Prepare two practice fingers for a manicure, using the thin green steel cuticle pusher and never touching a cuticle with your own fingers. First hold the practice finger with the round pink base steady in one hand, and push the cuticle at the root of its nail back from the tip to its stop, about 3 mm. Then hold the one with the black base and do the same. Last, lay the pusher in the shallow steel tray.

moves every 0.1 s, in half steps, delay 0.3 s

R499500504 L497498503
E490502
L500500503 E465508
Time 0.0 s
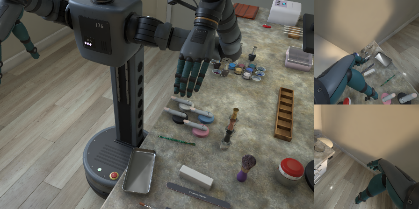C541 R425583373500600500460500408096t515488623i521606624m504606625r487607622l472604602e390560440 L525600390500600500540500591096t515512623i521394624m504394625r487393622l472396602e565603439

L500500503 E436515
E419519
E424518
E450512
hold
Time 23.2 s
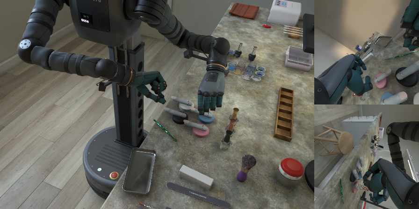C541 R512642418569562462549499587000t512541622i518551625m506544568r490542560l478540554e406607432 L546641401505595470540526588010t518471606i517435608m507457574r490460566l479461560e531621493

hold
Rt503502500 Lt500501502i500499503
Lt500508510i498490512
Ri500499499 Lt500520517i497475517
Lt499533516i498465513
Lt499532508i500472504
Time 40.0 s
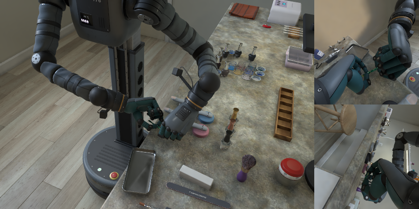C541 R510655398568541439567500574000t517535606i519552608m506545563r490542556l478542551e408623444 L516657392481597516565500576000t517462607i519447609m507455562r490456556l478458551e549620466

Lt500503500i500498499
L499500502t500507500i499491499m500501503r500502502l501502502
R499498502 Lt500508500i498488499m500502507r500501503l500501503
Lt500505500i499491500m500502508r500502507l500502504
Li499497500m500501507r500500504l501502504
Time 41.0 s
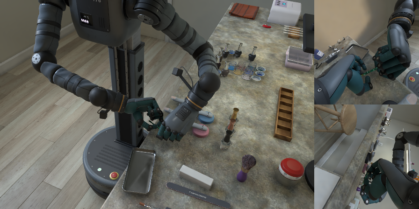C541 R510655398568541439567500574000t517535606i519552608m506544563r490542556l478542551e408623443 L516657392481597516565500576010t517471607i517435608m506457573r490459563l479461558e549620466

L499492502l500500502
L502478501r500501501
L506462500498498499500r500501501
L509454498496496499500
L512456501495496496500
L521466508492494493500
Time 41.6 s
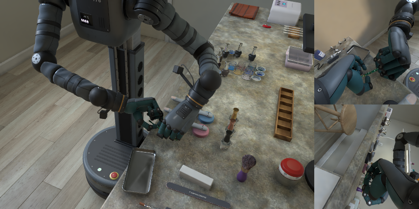C541 R510655398568541439567500574000t517535606i519552608m506544563r490542556l478542551e408623443 L517652391481597515564501577010t517471607i517435608m506457574r490460566l478461560e550619465

R499494504 L525476514487490494500
R498482508506498500500 L528482517485490494500
R497470510513498500500 L532486518486490492500
R499462510515498500500t503514493i504484488m500501500r500501500 L532488518486488492500
R500462513515498500500 L532488518486488492500
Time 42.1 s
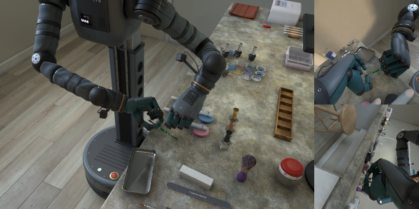C541 R510653398568542440567498575000t517535606i519552608m506544563r490542556l478542551e408623443 L523644393485599504559505581010t517471607i517435608m506457574r490460566l478461560e549618471

R501468517517498499500 L532488518486490492500
R500476521517496499500 L531488515485490494500
R501486525516496501500 L531490515485490494500
R502494528516498501500 L531494515486490492500
R502496528517498499500 L531498515486488492500
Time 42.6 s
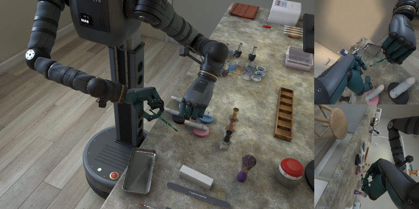C541 R511645402570550449565486575000t519535606i519552608m506545563r490543556l478542551e406618439 L533641397493599489550513585010t517471607i517435608m506457574r490460566l478461560e543619482

R502496528517498499500 L531500515485488494500
R504496528516498501500 L531500515485490494500
R504496528516496501500 L530498513488490492500
R502494528517496499500 L522500509492492493500
R503494526515498498500 L515500506493494496500
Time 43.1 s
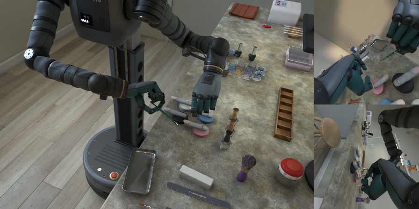C541 R512644410570558459563474573000t519535607i519551608m506545563r490543556l478542551e405617439 L542640400501597475542522588010t517471607i517435608m506457574r490460566l478461560e534621490

R502498521513498500500
R500498515
R500498508502500501500
hold
Rt500515492
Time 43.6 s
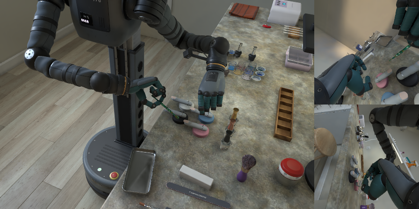C541 R513643416572562469561465571000t519535607i519551608m506545563r490543556l478542551e405618439 L546640401506595470539525588010t517471607i517435608m506457574r490460566l478461560e531622492

hold
Lt500501500i500499501
Lt501505507i499493509
Lt501518516i497479517
Lt500531517i497467515
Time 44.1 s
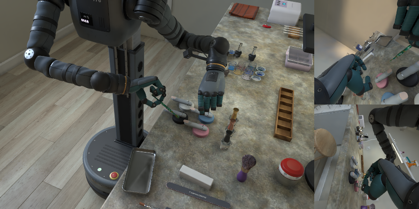C541 R513643416571563469562465571000t518535607i519551608m506545563r490543556l478542551e405618439 L546640401506595470539525588010t517471607i517435608m506457574r490460566l478461560e531622492

Lt498534510i499471507
Lt499525501
Lt498512498i501492498
Lt498505499
hold
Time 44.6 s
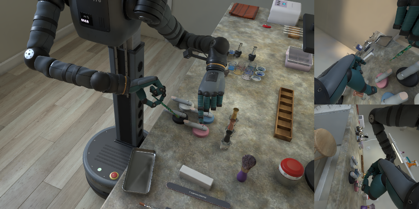C541 R513643416571563469562465571000t518535607i519551608m506545563r490543556l478542551e405618439 L546640401506595470539525588065t517507624i515399625m506457574r490460566l478461560e531622492

hold
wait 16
Rt500514492i504485487
hold
hold
hold
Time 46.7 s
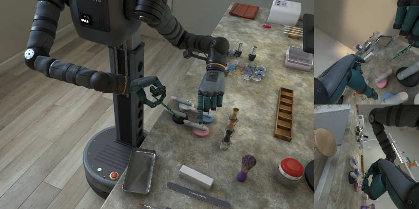C541 R513643416571563469562465571000t518535607i519551608m506545563r490543556l478542551e405618439 L546640401506595470539525588072t515512623i515394624m506457574r490460566l478461560e531622492

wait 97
L499502504t500490502i500511502
L499504502t500484502i500517502
L498504501t500484501i500516501
L498504501t500489500i500512500
L499506504t500491500i500511500
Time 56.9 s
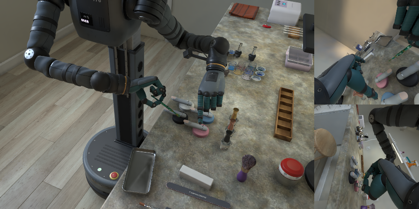C541 R513643416571563469562465571000t518535607i519551608m506545563r490543556l478542551e405618439 L546641401506595470539525589059t515504625i515404626m506457574r490460566l478461560e531622492

L499506504t500489500i500512500
L498504501t500488500i500512500
L499504502t500490500i500512500
L499506502t500491500i500512500
L499506504t500491500i500508500
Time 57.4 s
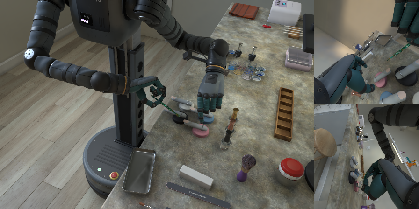C541 R513643416571563469562465571000t518535607i519551608m506545563r490543556l478542551e405618439 L546643401506595470539525589034t515488625i515422626m506457574r490460566l478461560e530622492

L499504504t500490500i500506500
L498504501t500498499i500505499
L498506501t501494498i501510498m500500498r500500498l501499498
L499506502t500496500i500501500m500499501r500500501l501500500
L499504502498500499500t500495499i500502499m500499500r499500500
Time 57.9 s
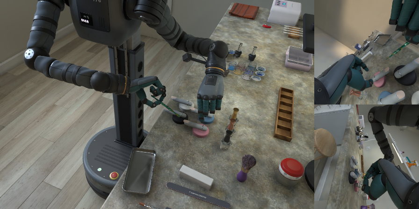C541 R513643416571563469562465571000t518535607i519551608m506545563r490543556l478542551e405618439 L545644401506595470539525588012t515473625i515436626m506457574r490460566l478461560e529623492

L499504504t500501501i499496501m500500502r500500501l500500501
L499504504t500499500
L499506502t500500501
L499506502t500499500
L499506502
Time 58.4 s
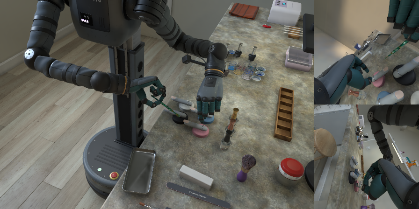C541 R513643416571563469562465571000t518535607i519551608m506545563r490543556l478542551e405618439 L545646401506595470539526588008t515470624i516438625m506457574r490460566l479461560e527623493

L498506501
L498510501
L499514504
L499514504
L499514502
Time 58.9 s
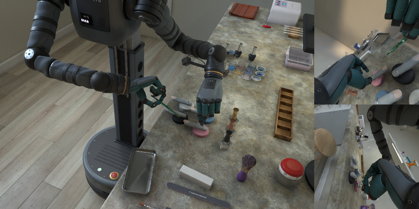C541 R513643416571563469562465571000t518535607i519551608m506545563r490543556l478542551e405618439 L545648401506595469539526588008t515469624i515437626m506457575r490460566l479461560e527624493

L499516502
L499512502
L499508502
hold
hold
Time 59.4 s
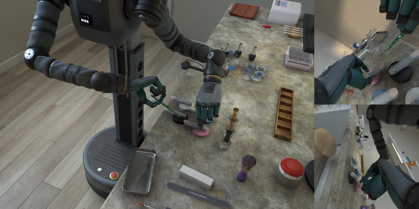C541 R513643416571563469562465571000t518535607i519551608m506545563r490543556l478542551e405618439 L545653401506595469539526588008t515470624i515437626m506457575r490460566l479461560e525625492

hold
hold
R501500502502500499500 L499502502t500496500i500505500
R503502503507502498500 L499502502499500502500
R505502504509502498500 L499504502i501506500
R505500504509502498500 Lt501500500i500502499
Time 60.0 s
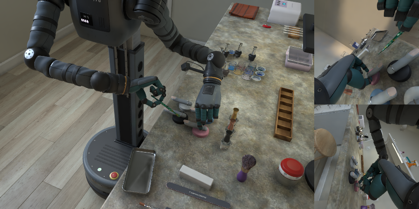C541 R513643416572563470562463570000t518535607i519551608m506545563r490543556l478542551e405618439 L545653401506595470539526588006t515468624i515439626m506457575r490460566l479461560e525625492

R505502504509502497500 Lt501496499i501507498m500500499l500500499
R506502502507502496500 Lt501493498i501509497m500500497r500500497l500500498
R505502504507502498500 Ll501500497
R505502504509502498500 Lm500500497r500500497
R508504502509502498500 Lm500500497r500500497l501500498
